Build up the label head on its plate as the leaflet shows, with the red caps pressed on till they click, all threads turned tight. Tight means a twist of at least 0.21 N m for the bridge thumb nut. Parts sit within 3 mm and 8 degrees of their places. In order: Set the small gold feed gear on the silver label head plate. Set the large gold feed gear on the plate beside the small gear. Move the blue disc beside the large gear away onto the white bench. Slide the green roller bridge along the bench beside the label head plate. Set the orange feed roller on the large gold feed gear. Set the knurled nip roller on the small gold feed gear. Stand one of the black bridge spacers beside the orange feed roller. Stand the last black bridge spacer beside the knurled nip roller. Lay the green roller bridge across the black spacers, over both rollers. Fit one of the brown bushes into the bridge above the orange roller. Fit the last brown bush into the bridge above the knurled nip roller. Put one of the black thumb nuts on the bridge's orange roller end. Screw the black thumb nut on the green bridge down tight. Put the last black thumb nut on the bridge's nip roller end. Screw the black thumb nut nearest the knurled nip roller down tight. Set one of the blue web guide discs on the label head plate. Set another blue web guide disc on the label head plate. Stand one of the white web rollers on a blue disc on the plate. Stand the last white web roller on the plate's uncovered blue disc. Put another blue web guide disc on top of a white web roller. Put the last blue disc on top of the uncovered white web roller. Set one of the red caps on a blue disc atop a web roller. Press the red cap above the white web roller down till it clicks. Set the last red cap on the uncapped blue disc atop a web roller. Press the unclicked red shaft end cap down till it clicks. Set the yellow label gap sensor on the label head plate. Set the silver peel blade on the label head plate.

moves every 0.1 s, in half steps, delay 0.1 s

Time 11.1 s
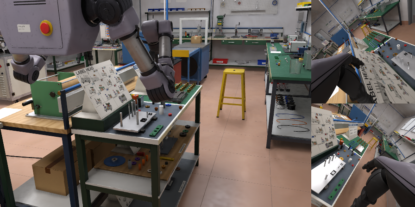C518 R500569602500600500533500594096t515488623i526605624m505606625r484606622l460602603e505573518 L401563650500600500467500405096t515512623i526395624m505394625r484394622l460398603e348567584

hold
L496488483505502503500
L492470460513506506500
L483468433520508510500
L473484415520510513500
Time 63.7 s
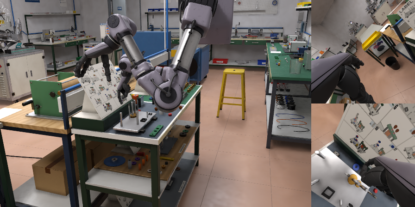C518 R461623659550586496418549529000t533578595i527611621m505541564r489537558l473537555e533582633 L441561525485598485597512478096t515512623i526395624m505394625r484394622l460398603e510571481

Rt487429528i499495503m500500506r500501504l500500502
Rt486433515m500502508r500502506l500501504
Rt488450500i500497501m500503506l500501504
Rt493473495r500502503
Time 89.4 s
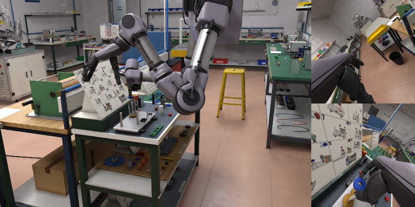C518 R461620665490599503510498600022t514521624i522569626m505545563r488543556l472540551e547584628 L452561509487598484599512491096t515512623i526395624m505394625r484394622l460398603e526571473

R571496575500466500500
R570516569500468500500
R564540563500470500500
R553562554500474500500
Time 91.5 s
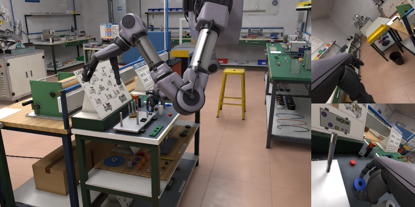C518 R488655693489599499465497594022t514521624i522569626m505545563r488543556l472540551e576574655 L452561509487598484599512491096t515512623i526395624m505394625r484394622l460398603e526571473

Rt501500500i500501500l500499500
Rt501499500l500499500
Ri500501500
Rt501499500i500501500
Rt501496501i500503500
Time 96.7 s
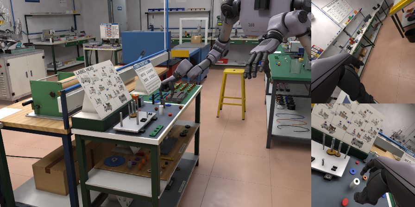C518 R515628686491599493416497554032t515514625i523579626m505543574r489540566l473537560e604563725 L596561517499598479585512552096t515512623i526395624m505394625r484394622l460398603e678571533

hold
hold
hold
hold
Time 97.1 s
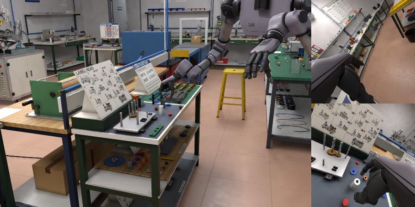C518 R515628686491599493416497554032t515514625i523579626m505543574r489540566l473537560e604563724 L597561517499598479585512552096t515512623i526395624m505394625r484394622l460398603e677571533

hold
Rt500497500i500504500m500500504
Rt500489501i501512501m500502521
Rt500480500i502521500m500523542
Rt500478498i502521498m500555545
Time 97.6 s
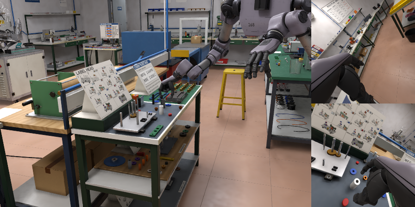C518 R515628686491599493416497554037t515511625i524583626m505542581r489540566l473537560e604563724 L597561517499598479585512552096t515512623i526395624m505394625r484394622l460398603e677571533

Rt500484497i501512498m500554529
Rt500492498i501507498m500538510
Rm500518500
Rt500499500
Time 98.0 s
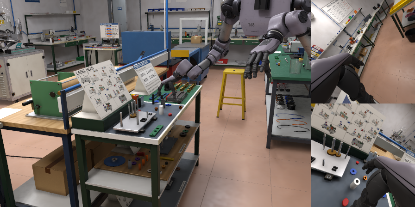C518 R515628686491599493416497554096t515488623i526604625m505600626r489540566l473537560e604563724 L597561517499598479585512552096t515512623i526395624m505394625r484394622l460398603e677571533

hold
hold
Rm500501500
R496502491t500508501i499493501m500497500
R493504470501498498500t500512501i499489501m500493500
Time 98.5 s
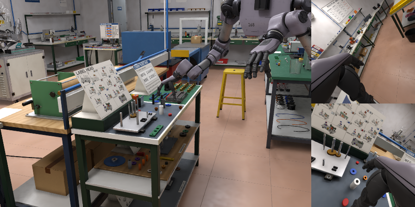C518 R515628686491599493416497554096t515488623i526605624m505606625r489540566l473537560e604563724 L597561517499598479585512552096t515512623i526395624m505394625r484394622l460398603e677571533

R487508442501496498500t500514501i499488501m500490500
R481512417503494499500t500512500i499489500m500489500
R476516403503492499500t500511500i499490500m500489500
R473518392504490498500t500511500i499489500m500489500
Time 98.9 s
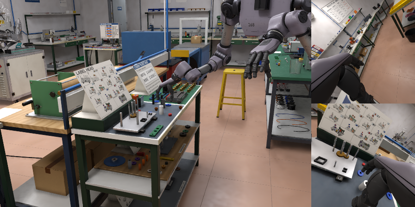C518 R512630672493600494414497551073t515504624i524590625m505594625r489540566l473537560e605572711 L597561517499598479585512552096t515512623i526395624m505394625r484394622l460398603e677571533

R473518392504490498500t500507500i499489500m500489500
R473518392504492498500t500505500i500495500m500489500
R474518394504492498500t500504500i500495500m500495500
R472520393503492499500t500504500m500495500
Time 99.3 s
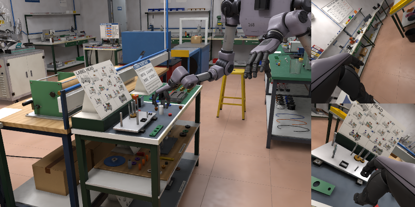C518 R506634650495600496411497545052t515513624i523579625m505581625r489540566l473537560e603583684 L597561517499598479585512552096t515512623i526395624m505394625r484394622l460398603e677571533

R473520396503492499500t500504500m500496500
R475524393503490499500i500498500m500497500
R474524394503492499500t500499500i500499500m500499500
R475528397503492499500t500501500i500499500m500499500
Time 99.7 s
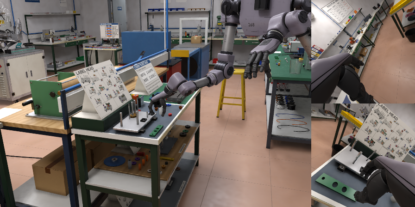C518 R500638627496600499408497539045t515517624i523576625m505577625r489540566l473537560e597584661 L597561517499598479585512552096t515512623i526395624m505394625r484394622l460398603e677571533

R475528404503492499500
R481530417503492499500t500501500
R486530435501494498500
R491526461i500501500m500501500
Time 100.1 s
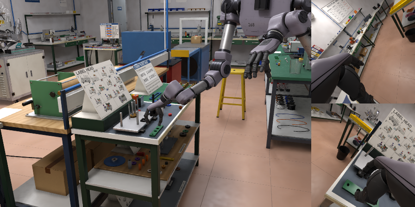C518 R495645608497600501406497534044t515517624i523576625m505576625r489540566l473537560e588579644 L597561517499598479585512552096t515512623i526395624m505394625r484394622l460398603e677571533

R496520481
R498512492
hold
hold
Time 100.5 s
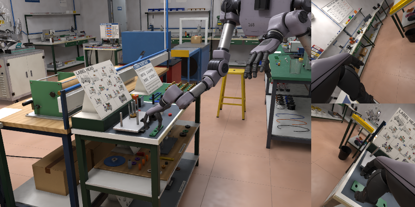C518 R494648604497600501406497533045t515517624i523577625m505577625r489540566l473537560e584577639 L597561517499598479585512552096t515512623i526395624m505394625r484394622l460398603e677571533

R500500500
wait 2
R498522499
R497544501502498501500
R497546501
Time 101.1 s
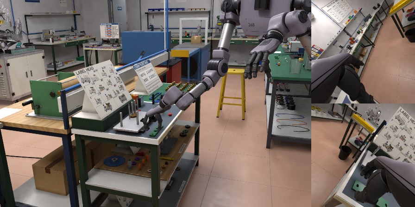C518 R494651604497600501406497533045t515517624i523577625m505577625r489540566l473537560e583576639 L597561517499598479585512552096t515512623i526395624m505394625r484394622l460398603e677571533

R500534500
R498518499
hold
Rt501504500i500496500m500496500
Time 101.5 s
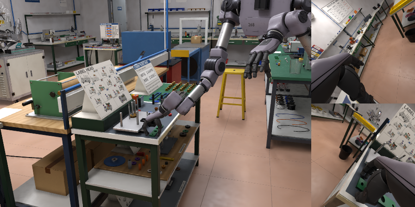C518 R493656604497600501405497532046t514516624i523577625m505577625r489540566l473537560e579574637 L596561517499598479585512552096t515512623i526395624m505394625r484394622l460398603e677571533

Rt501508500i499493500m500493500
Rt501511501i499490500m500490500
Rt502512500i499490500m500490500
Rt502513500i499494500m500495500
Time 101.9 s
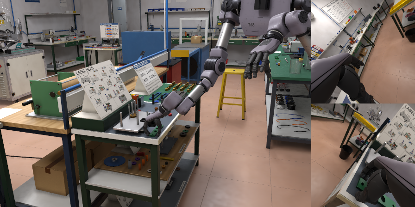C518 R494656603498600501405497532036t513518625i522569626m505569625r489540566l473537560e579574637 L597561517499598479585512552096t515512623i526395624m505394625r484394622l460398603e677571533

Rt502504499i500498499
R504508505t502513497i500495498m500495498r500500499l500500499
Rt504526492i499488496m500488495r500500497l500500497
Rt505538486i499483494m500483492
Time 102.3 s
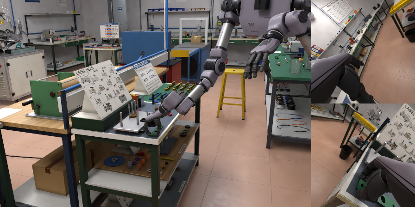C518 R494656603498600501405497532027t514523624i522564625m505564625r489540565l473537559e579574637 L597561517499598479585512552096t515512623i526395624m505394625r484394622l460398603e677571533

Rr500500497
Ri499483494r500500497l500500498
Rl500500498
Rt504534487r500500497l500500498
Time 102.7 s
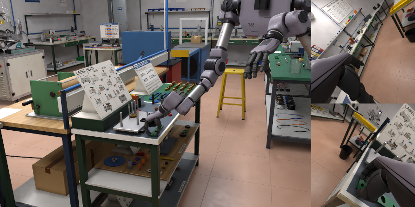C518 R494656603497600501405497532024t514524624i522563625m505564625r489540561l473537556e579574637 L597561517499598479585512552096t515512623i526395624m505394625r484394622l460398603e677571533

Rt504531489i499485495m500486494r500501497l500500498
Rt504528491i499486496m500487495l500501498
R505504508502496501500t503525492i499488496m500489495r500501498l500501498
R513502510502486501500t503524493r500501498l500501498
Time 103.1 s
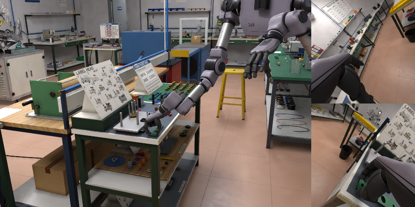C518 R494656603497600501405497532024t514524624i522563625m505564625r488541558l473538553e579574637 L597561517499598479585512552096t515512623i526395624m505394625r484394622l460398603e677571533

R520500513502476501500t502522494i499489497m500490496
R527502514500468500500t502521495r500501499l500501499
R529502518500464500500i499490497r500502499l500501499
R531502519500462500500t502522494i499489496
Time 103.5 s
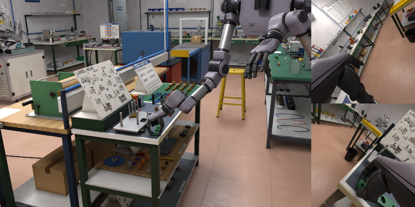C518 R498656606497600500401497514025t514524624i522564625m505564625r488542556l473539552e586578643 L597561517499598479585512552096t515512623i526395624m505394625r484394622l460398603e677571533

R531502522500462500500
R531502522500462500500
R530500523500462500500t502524493i499488496m500489495l500501500
R530500523500460500500t502525492i499487496m500488495
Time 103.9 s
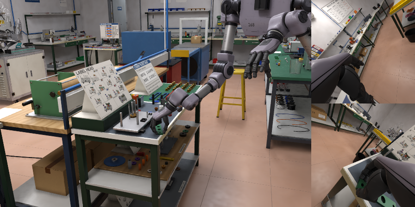C518 R504656610497600500401497486025t514524624i522564625m505564625r488543555l472539551e594582652 L597561517499598479585512552096t515512623i526395624m505394625r484394622l460398603e677571533

R529502525500462500500
R526500526500462500500
R527500529501462498500
R527500529501462498500
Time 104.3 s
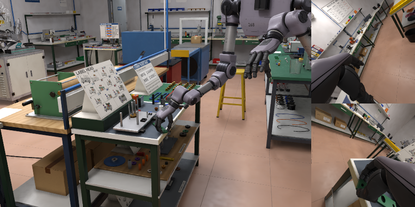C518 R510656615497600499409497460025t513525624i522564625m505564625r488543555l472540551e601584661 L597561517499598479585512552096t515512623i526395624m505394625r484394622l460398603e677571533

R524500529500462500500
R523500531500462500500
R523500531500462500500
R524500534500462500500
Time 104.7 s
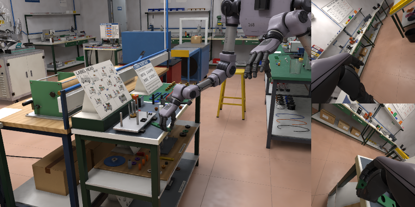C518 R515656621498600499423497436025t513525624i522564625m505564625r488543555l472540551e603584671 L597561517499598479585512552096t515512623i526395624m505394625r484394622l460398603e677571533

R521500534501462498500
R520500536501462498500
R517500537500462500500
R519502538500462500500
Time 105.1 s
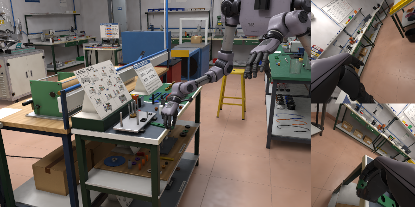C518 R520656628498600499443498418025t513525624i522564625m505564625r488543555l472540551e602583683 L597561517499598479585512552096t515512623i526395624m505394625r484394622l460398603e677571533

R517500537501462498500t503524493i499488496
R516500536499464497500
R510500530498472499500
R507500523500480500500
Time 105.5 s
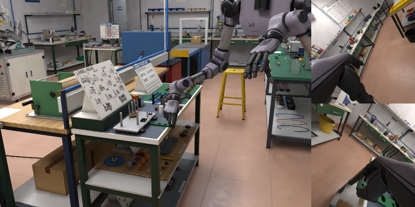C518 R524656636499600498467497406025t513525624i522564625m505564625r488543555l472540551e598580693 L597561517499598479585512552096t515512623i526395624m505394625r484394622l460398603e677571533

R505500515501486498500
R503500507501492498500
hold
Rt504523493
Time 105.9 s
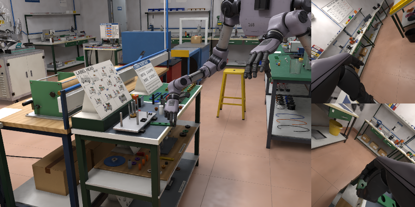C518 R525656638499600498476498403025t513524624i522564625m505564625r488543555l472540551e595578697 L597561517499598479585512552096t515512623i526395624m505394625r484394622l460398603e677571533

hold
R499500502
hold
hold
hold
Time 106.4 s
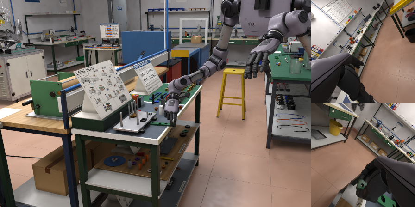C518 R525656638499600498476498403025t514524624i522564625m505564625r488543555l472540551e595578697 L597561517499598479585512552096t515512623i526395624m505394625r484394622l460398603e677571533

R479498503
R458498507
R440498510499502502500
R437498510
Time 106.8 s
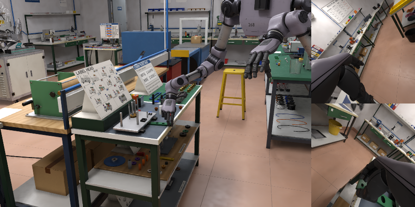C518 R519656639499600498476498403025t514524624i522564625m505564625r488543555l472540551e591578697 L597561517499598479585512552096t515512623i526395624m505394625r484394622l460398603e677571533

R435498514500502500500
R433498513
R433498513502502501500
R439500511502502501500
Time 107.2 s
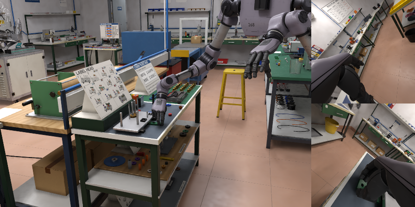C518 R505656642499600498474498403025t514524624i522564625m505564625r488543555l472540551e580576694 L597561517499598479585512552096t515512623i526395624m505394625r484394622l460398603e677571533

R446500511500502500500
R456498506500502500500
R473500490502500501500
R486500470502496501500
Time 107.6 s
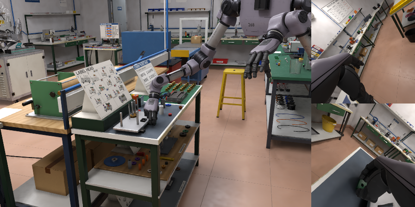C518 R495656644499600498473498404025t514524624i522564625m505564625r488543555l472540551e570573689 L597561517499598479585512552096t515512623i526395624m505394625r484394622l460398603e677571533

R491500457500494500500
R488500455500494500500
R489500460500494500500
R495498466500494500500
